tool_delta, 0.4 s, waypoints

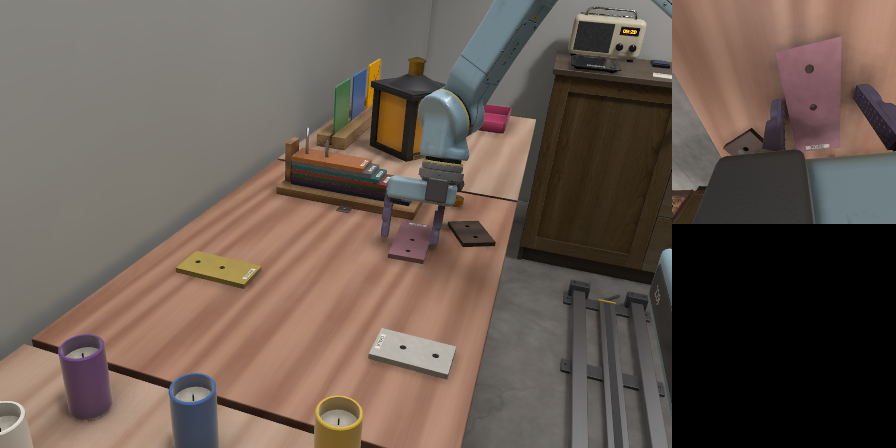R 173 435 858, -9 95 -30, -96 0 27, 68. Base. Camera 459, 2 44 90, 100 -5 0

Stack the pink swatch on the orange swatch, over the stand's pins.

R496502509500500501500
